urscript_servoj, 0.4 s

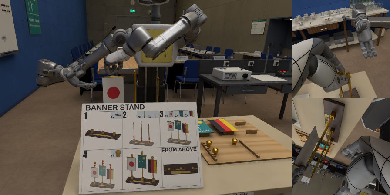R joints -10 53 20 89 -53 100 -76, 407 -428 293, 23 91 33, -10 36 -93, 104, tips 9 -10 133, 25 112 135, 7 113 135, -11 113 131. L joints 109 8 -114 61 2 45 132, 516 -302 315, -43 -7 -90, -12 99 -1, 1, tips 17 -39 134, 17 -64 135, 7 -49 68, -11 -46 60. Torso joints 788. Base. Camera 1481 -293 509, -94 15 -31, 15 99 2
servoj([-0.1743, 0.9216, 0.3543, 1.5506, -0.9254, 1.7474, -1.3294]) # right
rq_move(0) # right
set_thumb([0.009, -0.010, 0.133]) # right
set_index([0.025, 0.112, 0.135]) # right
set_middle([0.007, 0.113, 0.135]) # right
set_ring([-0.011, 0.113, 0.131]) # right
servoj([1.9046, 0.1421, -1.9907, 1.0616, 0.0345, 0.7894, 2.2992]) # left
rq_move(251) # left
set_thumb([0.017, -0.039, 0.134]) # left
set_index([0.017, -0.064, 0.135]) # left
set_middle([0.007, -0.049, 0.068]) # left
set_ring([-0.011, -0.046, 0.060]) # left
set_torso([0.788])
set_base([0.000, 0.000, 0.0000])

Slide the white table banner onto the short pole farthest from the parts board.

servoj([1.9125, 0.1109, -1.9881, 1.0501, 0.0428, 0.7684, 2.3227]) # left
rq_move(255) # left
set_thumb([0.021, -0.074, 0.116]) # left
set_index([0.024, -0.030, 0.117]) # left
set_middle([0.007, -0.048, 0.068]) # left
set_ring([-0.011, -0.045, 0.061]) # left
set_base([0.000, 0.000, -0.0003])
